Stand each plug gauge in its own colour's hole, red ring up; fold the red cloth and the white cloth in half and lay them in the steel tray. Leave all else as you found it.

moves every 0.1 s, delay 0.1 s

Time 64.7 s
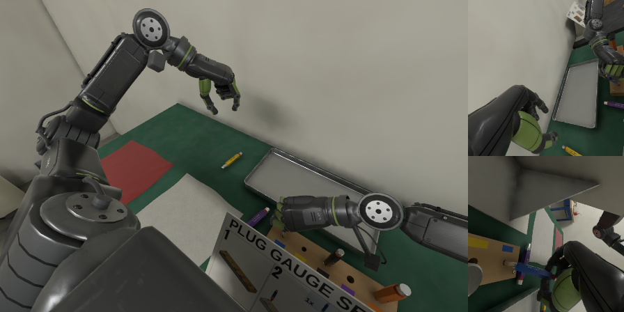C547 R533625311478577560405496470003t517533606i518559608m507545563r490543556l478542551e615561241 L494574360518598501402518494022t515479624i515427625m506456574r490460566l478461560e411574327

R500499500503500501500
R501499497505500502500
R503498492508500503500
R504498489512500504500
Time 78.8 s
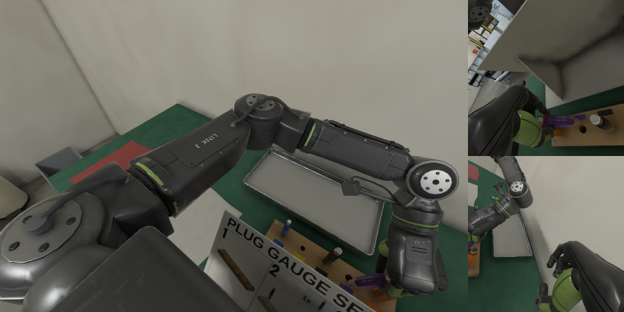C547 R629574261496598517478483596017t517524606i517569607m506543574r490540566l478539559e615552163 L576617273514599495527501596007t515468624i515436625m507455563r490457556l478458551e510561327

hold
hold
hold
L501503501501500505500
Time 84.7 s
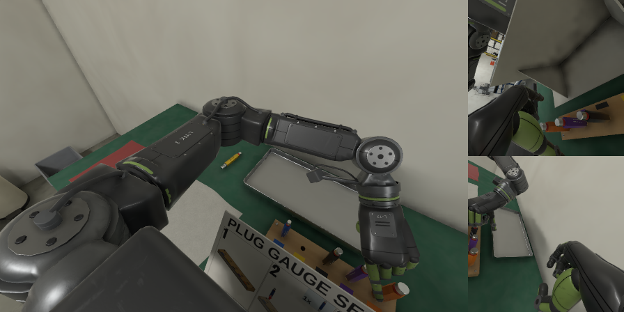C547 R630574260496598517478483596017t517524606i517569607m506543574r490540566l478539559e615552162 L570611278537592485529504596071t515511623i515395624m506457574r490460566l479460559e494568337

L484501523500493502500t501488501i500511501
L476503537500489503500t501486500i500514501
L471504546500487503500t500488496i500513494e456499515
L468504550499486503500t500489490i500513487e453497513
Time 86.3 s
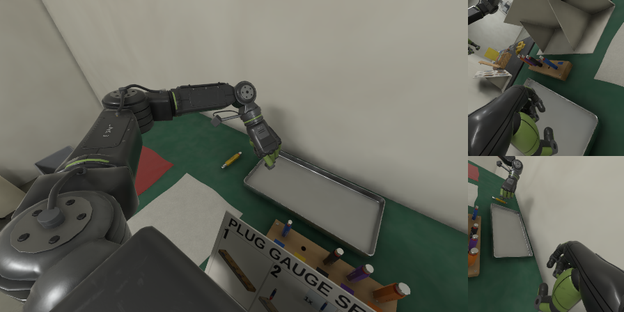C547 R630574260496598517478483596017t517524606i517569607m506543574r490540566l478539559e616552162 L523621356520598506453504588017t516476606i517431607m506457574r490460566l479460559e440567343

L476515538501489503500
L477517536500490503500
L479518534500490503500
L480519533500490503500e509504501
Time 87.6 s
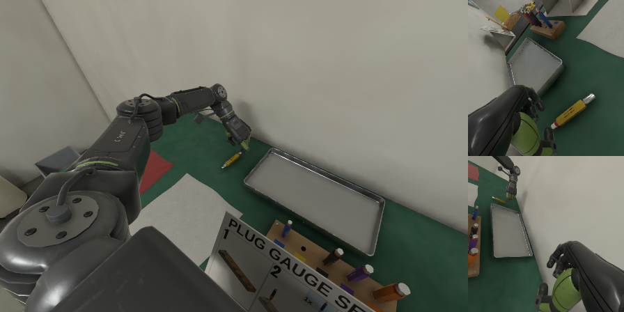C547 R630574260496598517478483596017t517524606i517569607m506543574r490540566l478539559e616552162 L504638388509599510428499570018t516476606i517429607m507457574r490460566l479460559e445572343

L498510499500499499500
L497521498
L498523498500499499500
L499519498
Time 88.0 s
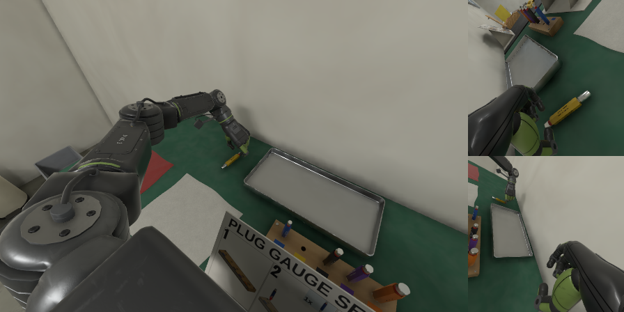C547 R630574260496598517478483596017t517524606i517569607m506543574r490540566l478539559e616552162 L504644387510599510428500569018t516476606i517429607m507457574r490460566l479460559e445575343

L499516498
L499512499
L499507499
hold
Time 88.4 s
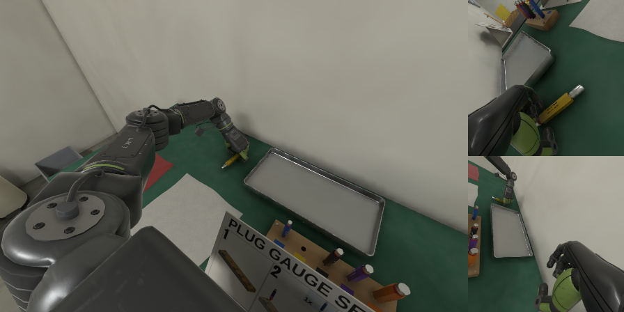C547 R630574260496598517478483596017t517524606i517569607m506543574r490540566l478539559e616552162 L504651387510599510427500569018t516476606i517430607m507457574r490460566l479460559e447579342

hold
Li500500501
Lt501495500i500504501
hold
hold
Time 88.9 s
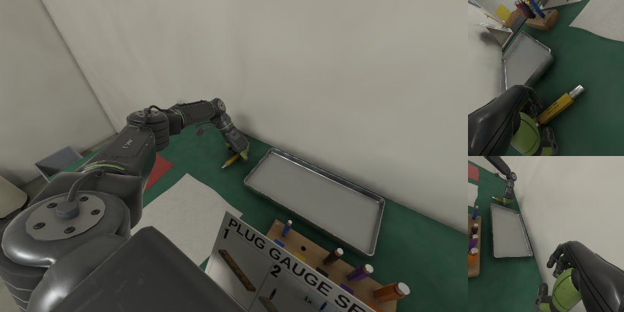C547 R630574260496598517478483596017t517524606i517569607m506543574r490540566l478539559e616552162 L504651387510599510427501569015t517474606i517431607m507457574r490460566l479460559e448579342

L498501500i500504501
Lt500499500i500504501
Lt500499500i500504501
Lt500498500i500505500
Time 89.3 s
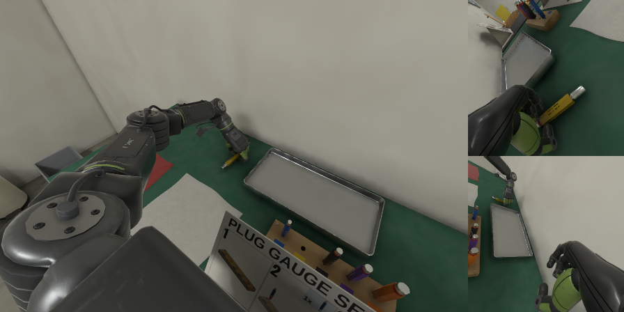C547 R630574260496598517478483596017t517524606i517569607m506543574r490540566l478539559e616552162 L504650387510599510427501569011t517471606i517434607m507457574r490460566l479460559e448579342

Lt500497500
Lt500497500i500505500
Lt500497500i500504501
Lt500502500i500500501
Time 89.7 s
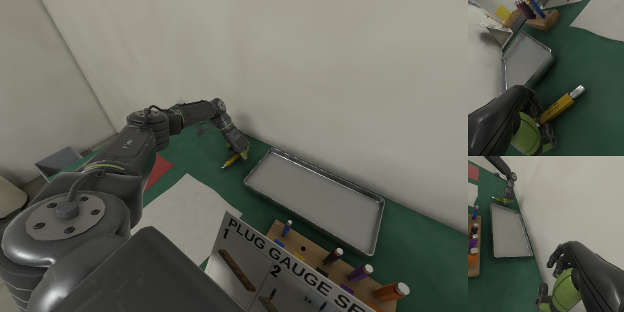C547 R630574260496598517478483596017t517524606i517569607m506543574r490540566l478539559e616552162 L504650387510599510427501569007t517469606i518437607m507457574r490460566l479460559e448579342

L497501500t500500499i500502499m500500499
Lt501497498i501504498m500500497r500500497l500500498
Lt501494498i501505498
Lm500500497r500500497l501500497
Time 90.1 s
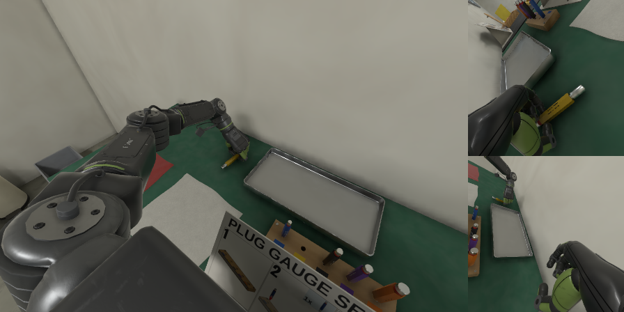C547 R630574260496598517478483596017t517524606i517569607m506543574r490540566l478539559e616552162 L504651387510599510427500569006t518468606i518438607m507457572r490460564l479460558e448579342

Li501506498m500500497r500500497
Lt500495498m500500497l501500498
Lm500500497r500500497l500500498
Lm500500497l500500498
Lm500500497r500499497l500500498
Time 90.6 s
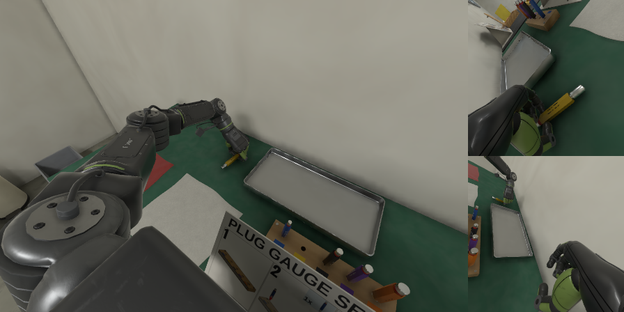C547 R630574260496598517478483596017t517524606i517569607m506543574r490540566l478539559e615552162 L504651387510599510427500569005t518467606i518439607m507457568r490460561l479460555e447579342

hold
Lm500500497r500499498l500499498
hold
L497499499500500501500
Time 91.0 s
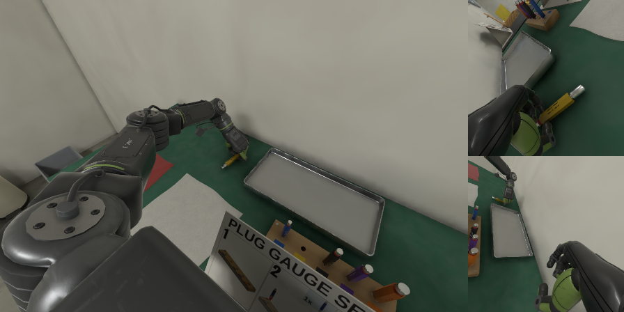C547 R630574260496598517478483596017t517524606i517569607m506543574r490540566l478539559e615552162 L504651387510599510427500569005t517467606i518439607m507456564r490459557l479460552e447579342

L497492499499500502500t500497499i500504499m500498499r499499499l500499499
L497484498497500502500
L497479497497500503500t500498499m500499501r499498500
L496479496497500503500t500499499i500502499m500501502r500499501l500500501e497487502
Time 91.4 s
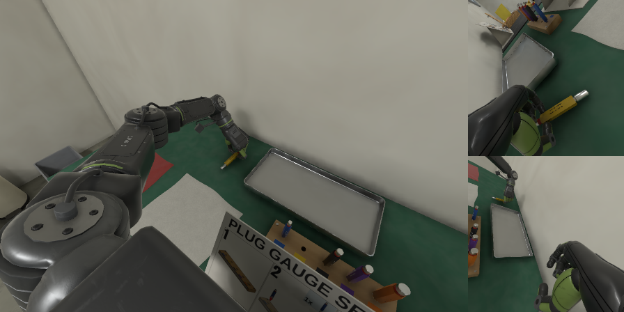C547 R630574260496598517478483596017t517524606i517569607m506543574r490540566l478539559e616552162 L503646386508599507427500569006t517468606i518439607m507455563r490458556l478458551e447578342

L495479495497500503500m500501503r500500502l501501502
L494481494497500503500m500501503r500501503l501501503
L496488496m500500503
hold
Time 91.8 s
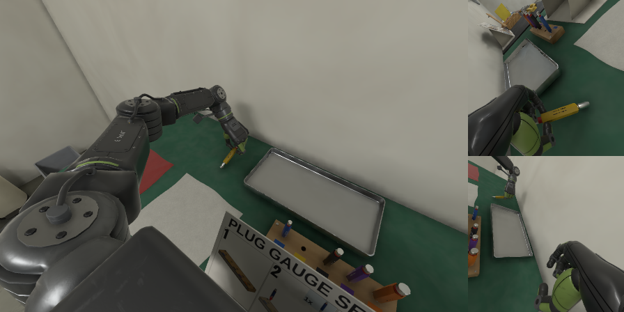C547 R630574260496598517478483596017t517524606i517569607m506543574r490540566l478539559e616552162 L501638385503600504427500569006t517468606i518438608m507456566r490459559l479459554e445572343

hold
hold
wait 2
L500499498
hold
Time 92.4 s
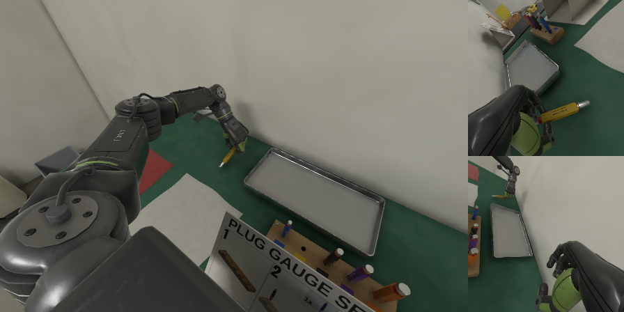C547 R630574260496598517478483596017t517524606i517569607m506543574r490540566l478539559e616552162 L501638384503600503427500569006t517468606i518438608m507456567r490459560l479459554e444572343

hold
hold
L503483493501503497500t500497499i501505498
L508468486503507495500t500494498i501508497m500500499r500500499l500500499
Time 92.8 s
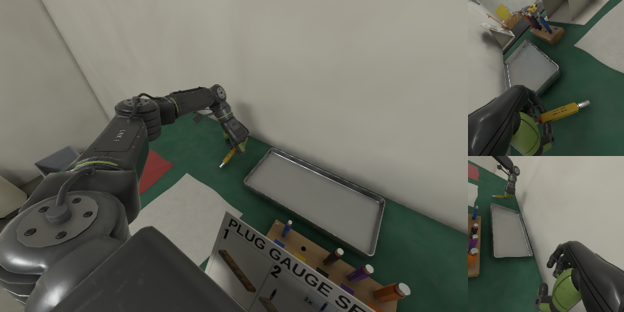C547 R630574260496598517478483596017t517524606i517569607m506543574r490540566l478539559e616552162 L501638384504600504428500569006t517468606i518438608m507456567r490459560l479459554e444572343

L513468479503510493500t501493497i502508496m500500498r500499498l500499498
L518476472502513492500t501492497i502508496m500500497r500499497
L524484466502515491500l500499498e495496499
L528490462501516491500m500499498r500499498e502498501
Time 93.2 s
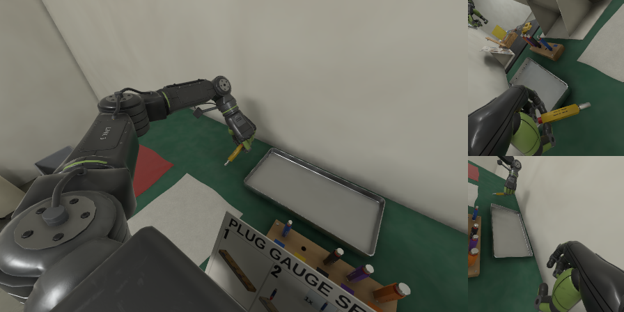C547 R630574260496598517478483596017t517524606i517569607m506543574r490540566l478539559e616552162 L508626376514599506438503579005t517468606i519440607m507456565r490458558l478459553e438569342

L530493459501517491500e507503502
L531494458501518490500e509504502
L530495458500518490500
L530494458500518490500
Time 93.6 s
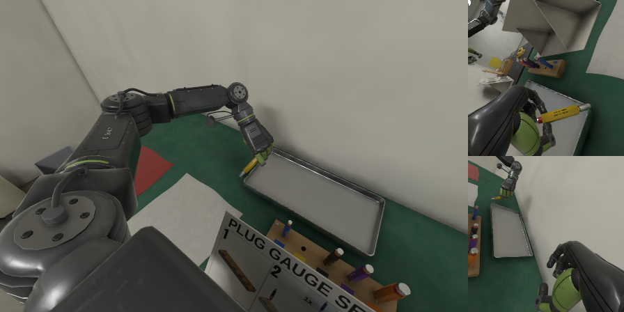C547 R630574260496598517478483596017t517524606i517569607m506543574r490540566l478539559e616552162 L523623356531595503465509593005t517468606i519440607m507455563r490457556l478458551e439568342

L531494458501517490500
L531494458501517490500
L530495459501518490500e526505503
L530495459501518490500e528505502
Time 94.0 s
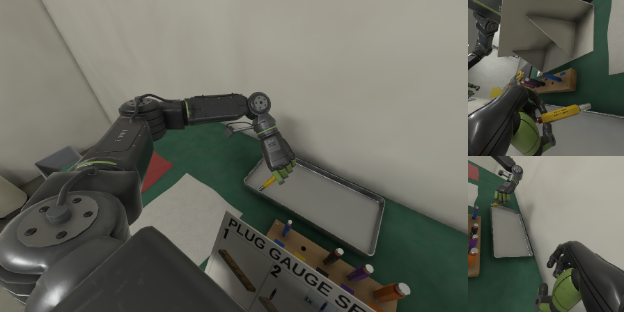C547 R630574260496598517478483596017t517524606i517569607m506543574r490540566l478539559e616552162 L536621339542590495489510599005t517468606i519440607m507455563r490457556l478458551e447572343

L531494459501518490500e532506501
L530495460501517490500e532509499
L529495460501517490500e534507498
L526495461500516491500
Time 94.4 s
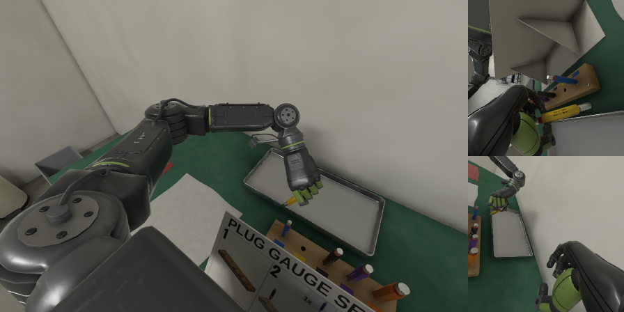C547 R630574260496598517478483596017t517524606i517569607m506543574r490540566l478539559e615552162 L552619319553583482521507597005t517468606i519440607m507455563r490457556l478458551e459575344

L519496464500514492500
L512498467500513493500
L504500470500511494500
L497502473500508495500e504504498
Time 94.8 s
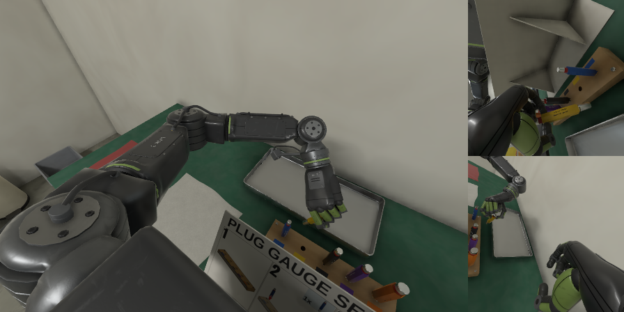C547 R630574260496598517478483596017t517524606i517569607m506543574r490540566l478539559e615552162 L560617305557577471540504591005t517468606i519440607m507455563r490457556l478458551e471578342

L490503476499506496500
L485503479499505497500
L485503484499504498500
L489502489
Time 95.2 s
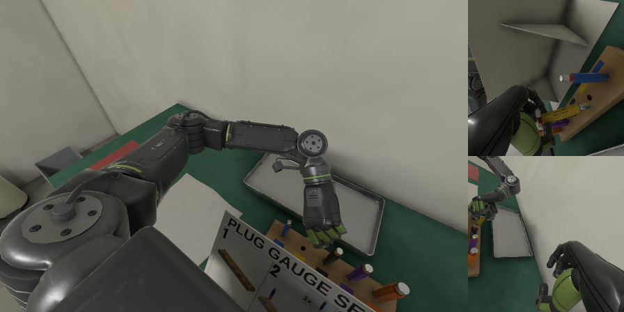C547 R630574260496598517478483596017t517524606i517569607m506543574r490540566l478539559e615552162 L556619292558573464551502586005t517468607i519440607m507455563r490457556l478458551e471581341

L494501495
hold
hold
Lt502492496i500507497m500500499
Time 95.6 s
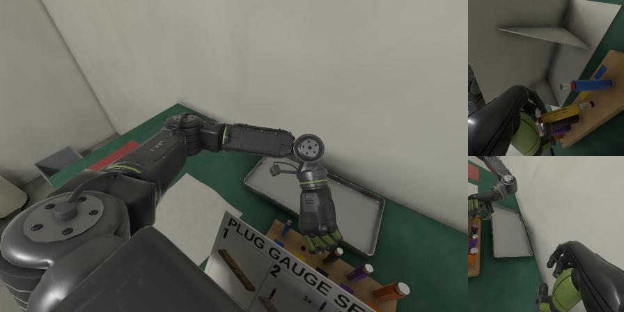C547 R630574260496598517478483596017t517524606i517569607m506543574r490540566l478539559e615552162 L555620291558573464552502586005t517468607i519440607m507455563r490457556l478458551e469582341

hold
hold
hold
L498499500
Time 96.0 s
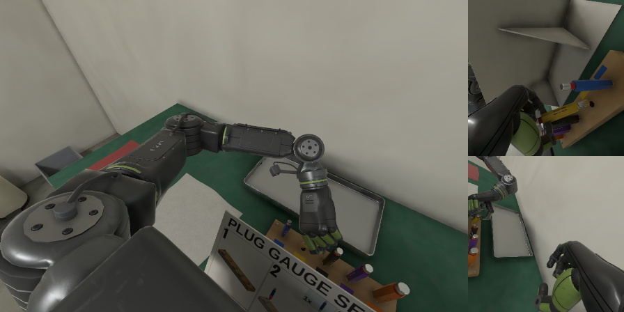C547 R630574260496598517478483596017t517524606i517569607m506543574r490540566l478539559e615552162 L555620291558573464552502586005t518467606i518440608m507455562r490457556l478458551e469582341

hold
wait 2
L500504498501501500500
L501508496502502500500
L502507496502502500500
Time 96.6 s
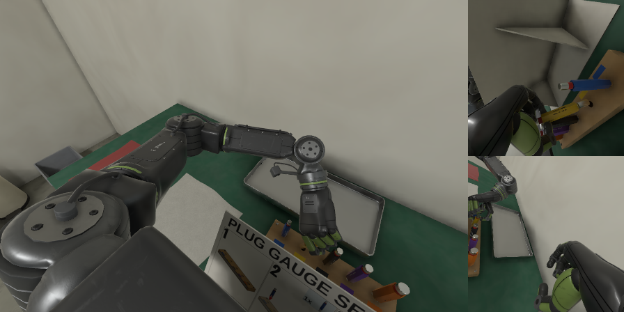C547 R630574260496598517478483596017t517524606i517569607m506543574r490540566l478539559e615552162 L555622290558573464553501585005t518467606i518440608m507455562r490457556l478458551e470582341

L502504498
L502501498501500499500
L501500498
L498499499499500497500
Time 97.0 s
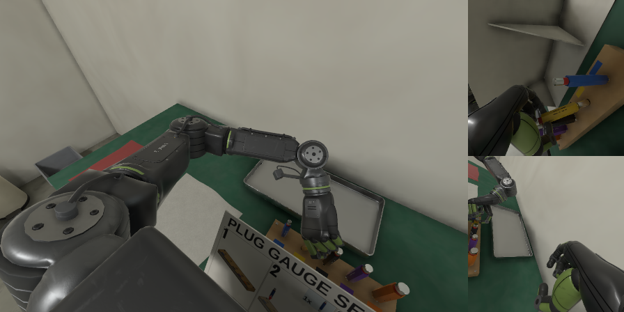C547 R630574260496598517478483596017t517524606i517569607m506543574r490540566l478539559e615552162 L556624289558574464553499585005t518467606i518440608m507455562r490457556l478458551e472583340

L495499502497500494500e489504500
L491498505494500491500e481507500
L488498506492500488500
L487499506492500487500
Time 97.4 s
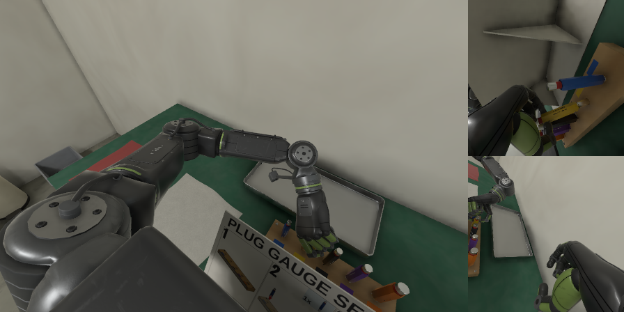C547 R630574260496598517478483596017t517524606i517569607m506543574r490540566l478539559e615552162 L555623290563567461553499585005t518467606i518440608m507455562r490457556l478458551e467585340

L488500506492500487500
L491501505494500490500
L494502504496499493500
L496501502
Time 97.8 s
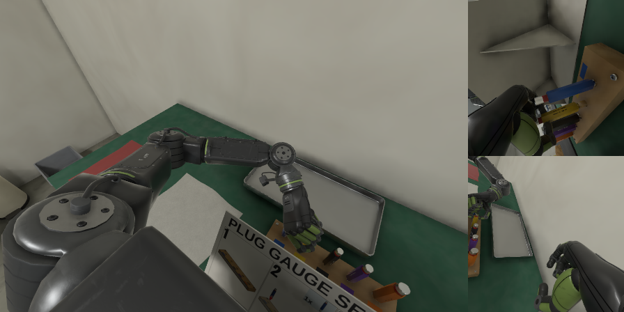C547 R630574260496598517478483596017t517524606i517569607m506543574r490540566l478539559e616552162 L551623292574548454553499585005t518467606i518440608m507455562r490457556l478458551e457591338

L498500500499500499500
hold
hold
L498504500t500493497i502508496
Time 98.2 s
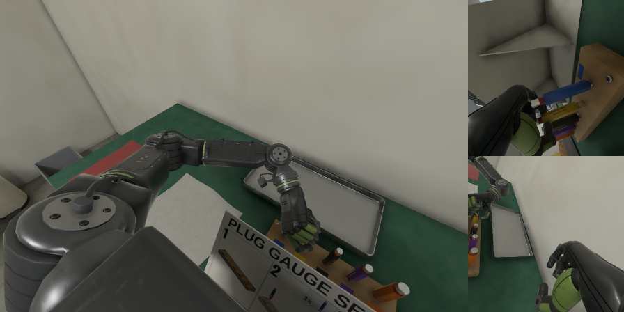C547 R630574260496598517478483596017t517524606i517569607m506543574r490540566l478539559e615552162 L550624293576546454553499585005t518467606i518440608m507455562r490457556l478458551e455593337

L497508500
L497506500
hold
L499499500
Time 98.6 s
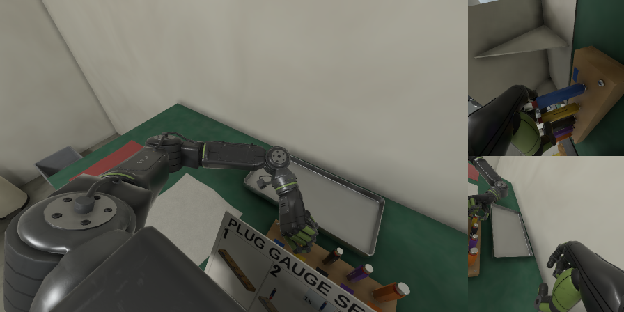C547 R630574260496598517478483596017t517524606i517569607m506543574r490540566l478539559e615552162 L550626293576546454553499585005t518467606i519440608m507455562r490457556l478458551e455594337

hold
Lt500495498i500506497
Lt500498499i500502499
L499498500t500501500i500499500
Lt500504501i500497500
Lt500506501i500496500
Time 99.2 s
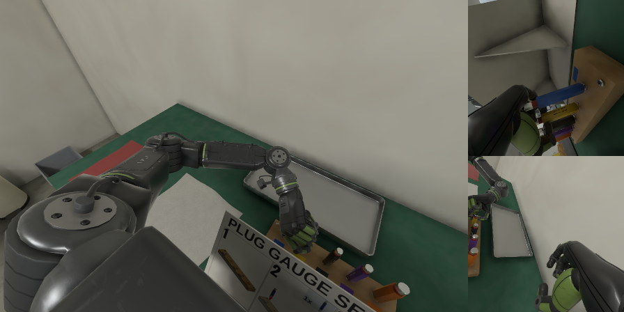C547 R630574260496598517478483596017t517524606i517569607m506543574r490540566l478539559e615552162 L550626293576546454553499585006t518468606i518438608m507455562r490457556l478458551e455594337

Lt499509501i499491500m500501505r500501502l501502502
Lt499506500i499493500m500502507r500502506l500501503
Lt499502499i499496500m500501508r500501505l501502506
Lm500500506
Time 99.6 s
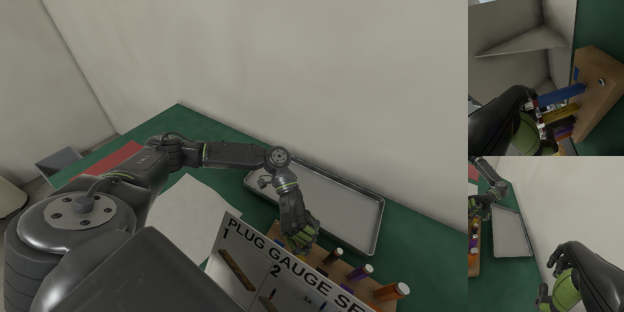C547 R630574260496598517478483596017t517524606i517569607m506543574r490540566l478539559e615552162 L550626293576546454553499585019t517477607i518430608m507456567r490458559l478460553e455594337

L498498500m500500505r500500502l500500503
L498495500r500500502l500500502
L497487500r500500502l500500502e500492504
L497479501r500500502e499489505
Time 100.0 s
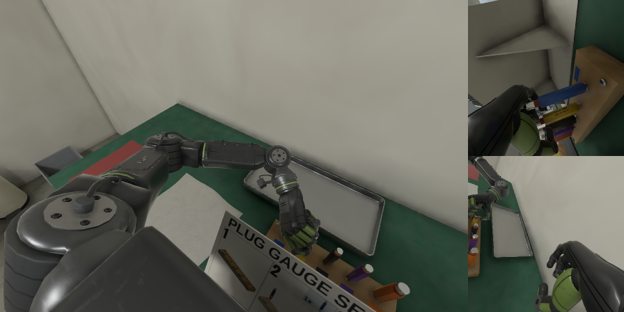C547 R630574260496598517478483596017t517524606i517569607m506543574r490540566l478539559e615552162 L550625293576546454553499585018t517476606i517430608m507457574r490459563l478460558e455594337

L496473502e498488505
L496472502r500501501e498488505
L497482501r500501501
L498493500
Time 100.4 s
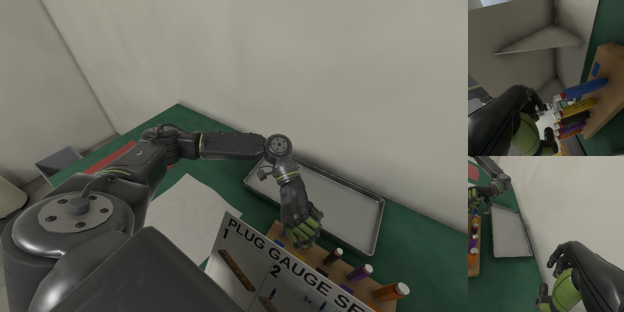C547 R630574260496598517478483596017t517524606i517569607m506543574r490540566l478539559e615552162 L549615294576546454553499585018t517476606i517430608m507457574r490459565l478461559e454588339

hold
hold
hold
Lt500502504i499497506m499500504r500500501
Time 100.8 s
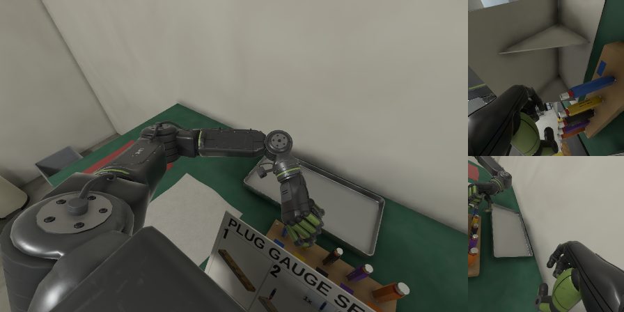C547 R630574260496598517478483596017t517524606i517569607m506543574r490540566l478539559e615552162 L549613294576546454553499585018t517476606i517430608m507457574r490460566l478461559e453588340

Lt501511513i499486515m499497521r500503512l501502506
Lt502524517i501473516m498475542r498488541l501500526
Lt498531511i503471508m498451543r497454554l497477545
Lt498524503i505482501m499443527r497436540l492441538
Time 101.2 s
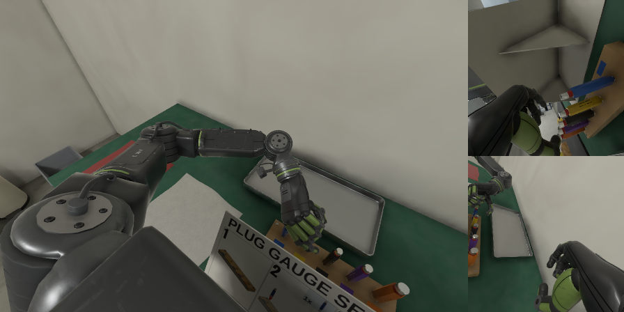C547 R630574260496598517478483596017t517524606i517569607m506543574r490540566l478539559e615552162 L549613294576546454553499585053t518494623i517407625m504444609r489458596l480463578e453588340

Lt497512499i504492499m500467508r499447514l492438515
Lt499505500m500482501r501477499l496463497
Lr501491498l500485493
Lr500496499
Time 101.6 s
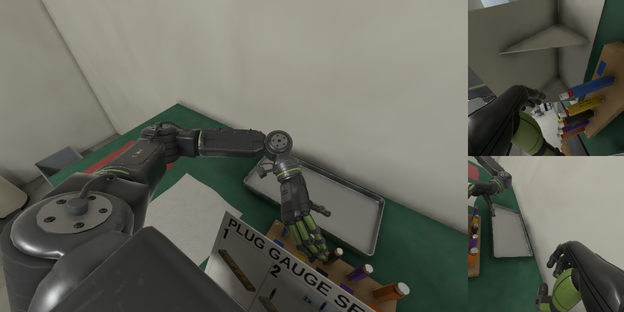C547 R630574260496598517478483596017t517524606i517569607m506543574r490540566l478539559e615552162 L549613294576546454553499585096t515512623i521394624m504397626r488397622l472402606e453588340

Rt500500501i500501502
Rt501495509i499508511m500501512r500499505l501499501
Rt501482517i500522517m498514535r499502527l502497513
Rt501471515i502529513m498537546r497527550l499509538
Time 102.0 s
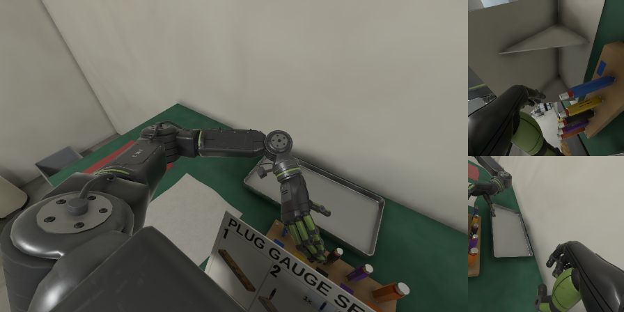C547 R630574260496598517478483596023t518521612i516575616m506543582r490539569l479539560e615552162 L549613294576546454553499585096t515512623i521394624m504394626r487394622l472397603e453588340

Rt498470507i504523505m498557536r496555549l493541547
Rt498482501i504511501m500542516r498562526l491565527
Rt498492499i503506499m500524501r500535506l492552505
Rm500512499r501517498l500523495
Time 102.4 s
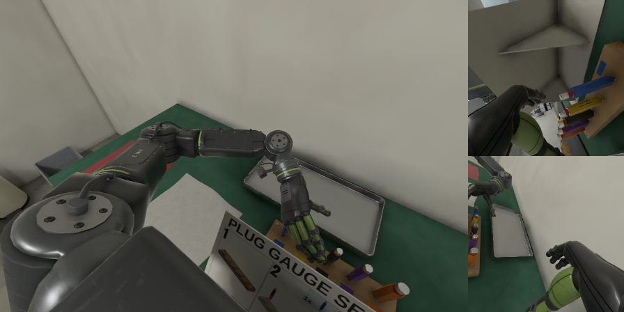C547 R630574260496598517478483596096t516489624i520604625m504597626r487596624l472588609e615552162 L549613294576546454553499585096t515512623i521394624m504394626r487394622l472397603e453588340

Rr500508498l501507496
Rt499499500l501505497
Ri500503499l500504498
Rl500501500
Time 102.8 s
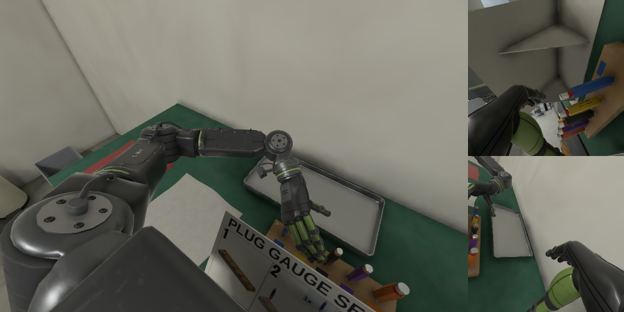C547 R630574260496598517478483596096t515488623i521603625m504606625r487607621l472603603e615552162 L549613294576546454553499585096t515512623i521394624m504394626r487394622l472397603e453588340

Rl500501500
R497500501500501500500t500507502i500494501m500494500r500493500l500496502 L498495501499499500500t500490502i500505502m500505500r500505500l500505503
R491504509499504500500t500514501i500488501m500488500r500487500l500491505 L498477505495491503500t500482501i500512501m500511499r500512500l500510505
R484509519498509500500t500514501i500489500m500488500r500487500l500490505 L498458510492483506500t500484501m500511500r500511500l500510505
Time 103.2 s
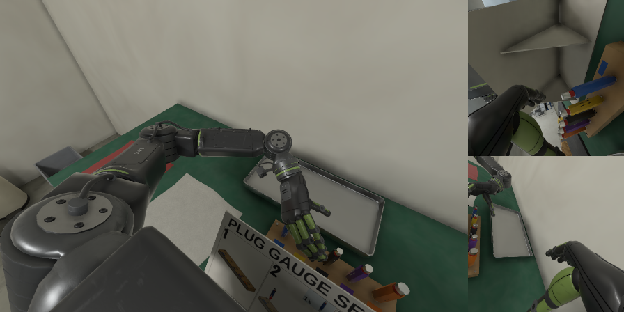C547 R629575261496598517479483596096t515491624i521600626m504603625r487603621l472600605e615552162 L549611294576546455551501586095t515507624i521397625m504397626r488397622l472400604e453588340

R476515531497515500500i500493499m500488500r500487500l500490504 L497454512490480507500t500489500i500511500m500511500r500511500l500510504e478479505
R470521539496519500500i500493499m500490500r500494500l501496501 L497458512490480507500t500497500i500502500m500501500r500506500l500503501
R467523543496520501500t500503498i500495500m500495500r500495500l501496501 L497465513490480507500t500492500i500503500m500502500r500506500l500503501
R466523543496520501500i500496500m500497500e512478546 L498471513489479507500t500499500i500504500m500505500l500502500
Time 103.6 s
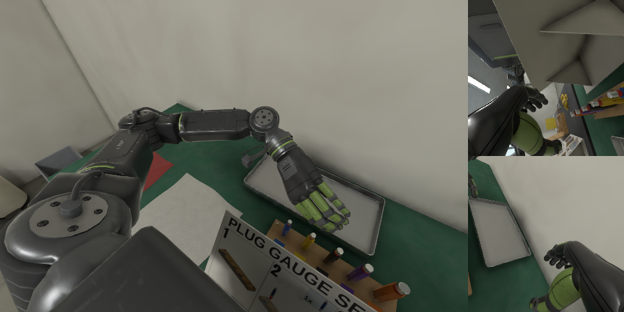C547 R619583275499599511503489599069t515504625i521588625m504588625r487589621l473590609e619549169 L549592300582550472522518596070t515493624i521409626m504407625r488410622l472410609e444580341

R466524543496520501500t500501500i500499500m500499500 L499479512489479507500i500504500m500505500r500503500
R467523543496521500500t500504500i500496500m500497500 L498485511490479507500i500504500m500505500
R467524543496521500500t500502500i500499500m500499500 L498491511490479507500t500497500i500501500m500499500
R469522542496520500500t500507500i500497500m500499500 L499495512490480507500t500491500i500503500m500501500
